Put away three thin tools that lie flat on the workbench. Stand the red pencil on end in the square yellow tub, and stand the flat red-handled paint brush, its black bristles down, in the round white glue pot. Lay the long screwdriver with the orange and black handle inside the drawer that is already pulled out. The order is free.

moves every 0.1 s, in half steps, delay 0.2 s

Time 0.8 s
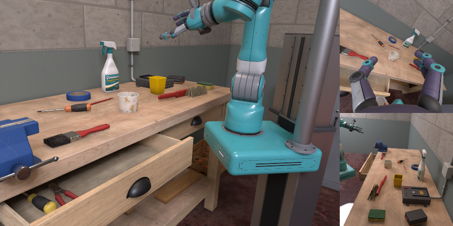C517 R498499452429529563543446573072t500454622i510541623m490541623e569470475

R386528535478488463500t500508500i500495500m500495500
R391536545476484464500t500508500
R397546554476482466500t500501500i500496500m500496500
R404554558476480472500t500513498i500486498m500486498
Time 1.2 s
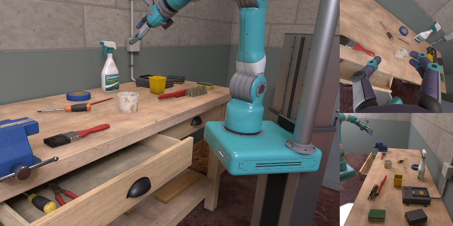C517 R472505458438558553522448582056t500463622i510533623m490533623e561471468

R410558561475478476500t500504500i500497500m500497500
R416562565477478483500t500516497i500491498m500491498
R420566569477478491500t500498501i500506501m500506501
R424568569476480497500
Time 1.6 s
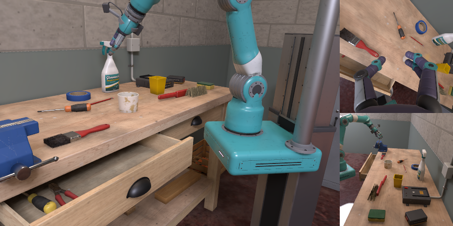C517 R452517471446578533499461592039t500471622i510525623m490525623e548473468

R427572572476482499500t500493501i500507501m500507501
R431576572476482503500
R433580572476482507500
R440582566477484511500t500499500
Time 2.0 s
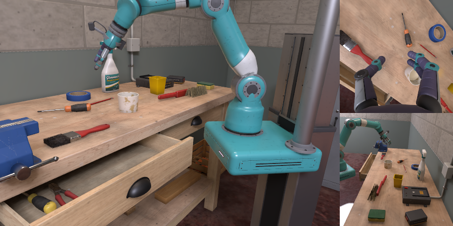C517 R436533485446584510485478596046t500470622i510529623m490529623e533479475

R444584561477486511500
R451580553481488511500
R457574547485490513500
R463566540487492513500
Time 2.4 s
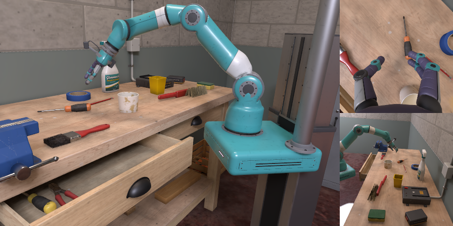C517 R423550499441580490475494597047t500469622i510530623m490530623e520490487

R470558534491494513500
R478550531493496512500
R484540525495498510500
R489526517
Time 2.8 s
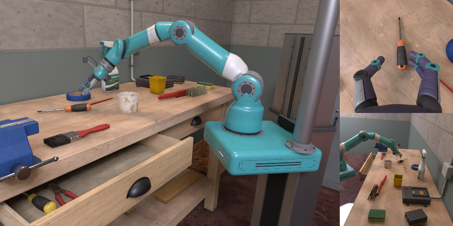C517 R415564507435574480470499595048t500468622i510530623m490530623e511502496

R496510506498500502500
hold
hold
R498502500
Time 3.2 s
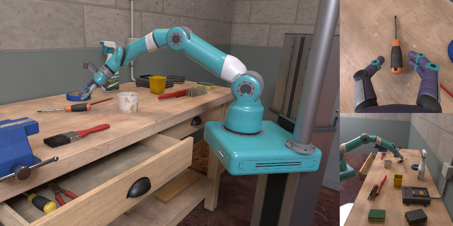C517 R413568510433571478469500595048t500468622i510530623m490530623e509507499

R494514498
R492528496
R490534495
R490534495
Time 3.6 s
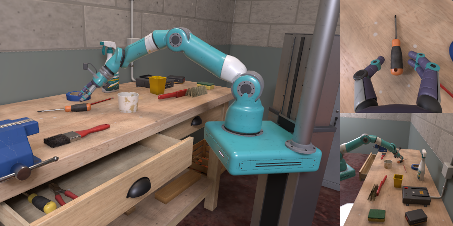C517 R413570510433571478469500595048t500468622i510530623m490530623e509508499

R490530497
R492524498
R494518498
R496512498
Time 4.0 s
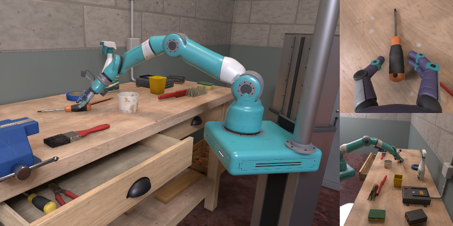C517 R410577509433571478469500595048t500468622i510530623m490530623e506513499

R498508500
hold
hold
Rt500505500i500495500m500495500
hold
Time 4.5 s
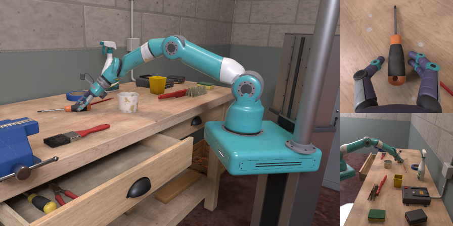C517 R410580509433571478469500595047t500468622i510530623m490530623e505515499

Rt500505500i500495500
Rt500505500i500495500m500495500
Rt500505500i500495500m500495500
Rt500505500i500495500m500495500
Rt500505500i500495500m500495500
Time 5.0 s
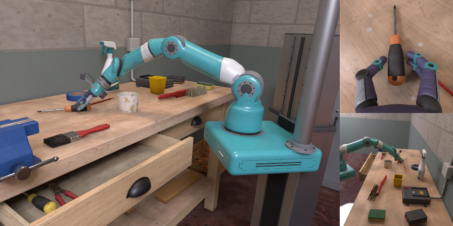C517 R410580509433571478469500595038t500474622i510525623m490527623e505515499

Rt500505500i500495500m500495500
Rt500501500i500499500m500495500
Rm500495500
Rt500499500m500495500
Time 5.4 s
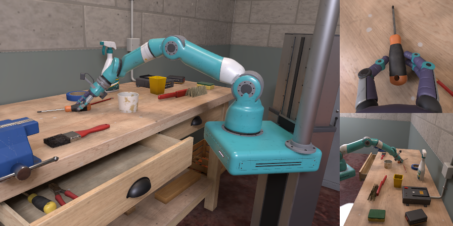C517 R410580509433571478469500595030t500479623i510521624m490524623e505515499

Rt500507498i500495499m500496499
Rt500519493i500486495m500488496
Rt500528487i500479492m500480493
R500498498t500529485i500476490m500478491
R502492500m500478492
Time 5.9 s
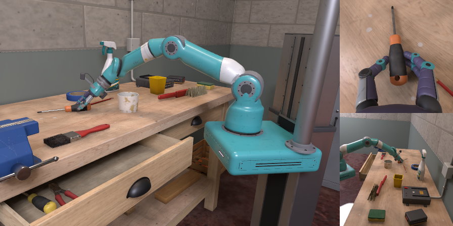C517 R410580509433571478469500595026t500480622i510520623m490522623e505515499

R502482500t500525488i500478492m500480493
R502472500t500519492i500482494m500485495
R504462500
R504456502t500520491i500481493m500483495
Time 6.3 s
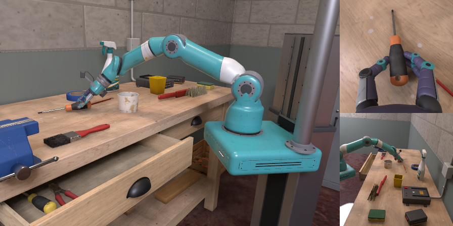C517 R410577509433571478469500595025t500481621i510520623m490521623e505514499

R504464502t500523490i500479492m500481494
Rt500526488i500477491m500479493
Rt500527487i500476490m500478492
hold
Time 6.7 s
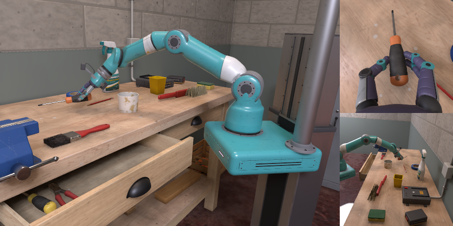C517 R411569509433571478469500595025t500481621i510520623m490522623e507510499

R500498500500498502500
hold
R500500500500500500500
hold
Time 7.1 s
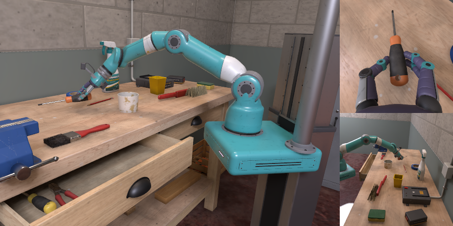C517 R411569509433570478468500595025t500482621i510520623m490521623e508510499

hold
R519488481496498498500
R539478460492494496500
R556472441490492495500
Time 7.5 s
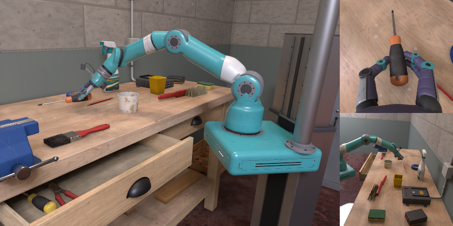C517 R411569508433571477468500595025t500482621i510520623m490521623e507510499

R566474432488490493500
R579478423489488491500
R585484417487486491500
R587490413485488491500
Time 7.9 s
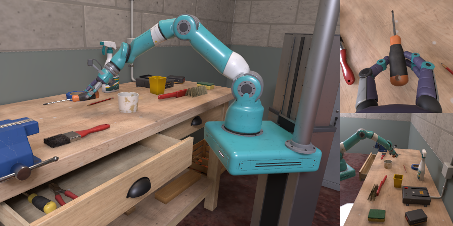C517 R424564495438571468463509592025t500482621i510520623m490521623e515497494

R587496413485488491500
R589500415487488491500
R591502415487488491500
R591502415487490491500
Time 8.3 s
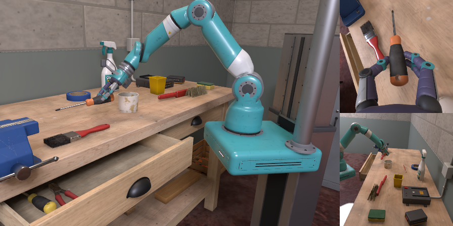C517 R443562476445571456456520588025t500482621i510520623m490521623e525485487

R591504417489488491500
R591516419489488491500
R589532423487488489500
R574554434489492485500
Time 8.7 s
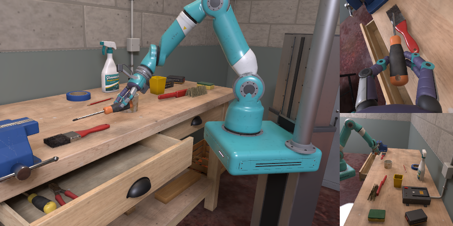C517 R464563458453570446451530582025t500482621i510520623m490521623e536478481

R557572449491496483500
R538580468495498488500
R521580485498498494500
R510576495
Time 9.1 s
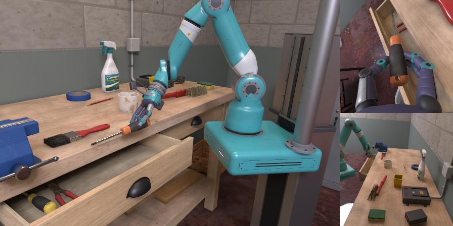C517 R479576445462570439451541577025t500482621i510520623m490521623e535478478

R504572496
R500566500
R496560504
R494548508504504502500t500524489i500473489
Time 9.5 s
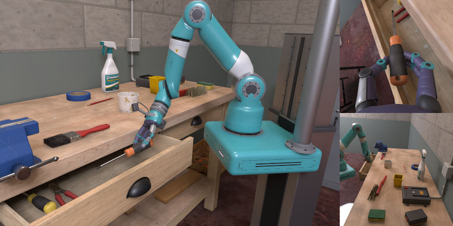C517 R480592443464570439451542577025t500482621i510520623m490521623e521488477

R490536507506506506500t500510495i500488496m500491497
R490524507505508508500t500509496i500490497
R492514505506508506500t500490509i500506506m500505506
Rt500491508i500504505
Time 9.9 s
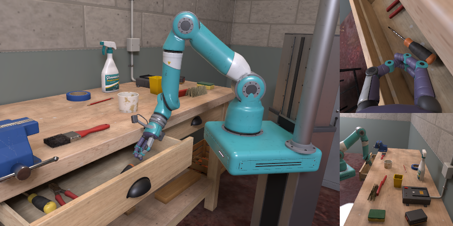C517 R479602445460570441452539579000t500502614i510503618m490504618e512496478

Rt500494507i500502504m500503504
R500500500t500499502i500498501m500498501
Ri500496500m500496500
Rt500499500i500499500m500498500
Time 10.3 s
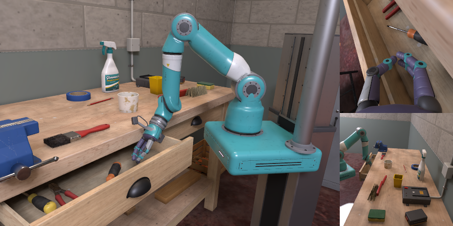C517 R478603445457571444454536581000t500494622i510506623m490509623e511498477

R498492494500498500500t500489500i500510500m500508500
R497480484498494502500t500480500i500519500m500517500
R496472474498490504500t500480500i500520500m500519500
R494466468500488506500i500515500
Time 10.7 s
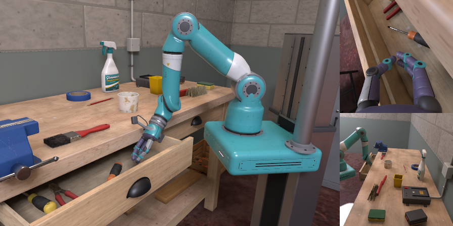C517 R478602444457570443453536580004t500490622i510508623m490509623e511497476

R490462463504480508500
R488462459507472512500
R484468459513466517500
R482476461517460519500
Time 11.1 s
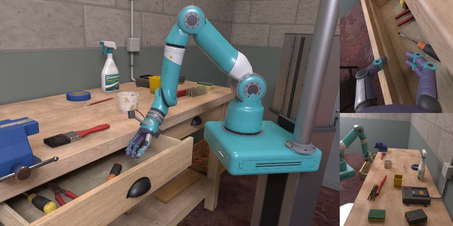C517 R476594437461569439441532574038t500473622i510525623m490525623e516493473

R480482465521458521500
R480486467525458522500
R478490471525460522500
R478492473527460522500
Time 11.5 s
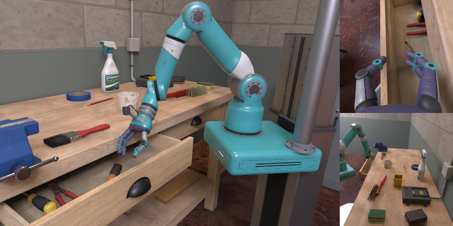C517 R472589429469573439418512556039t500473622i510526623m490526623e519490468

R478496475527460522500
R477500477527460522500
R477506477527460522500
R477510479527460522500
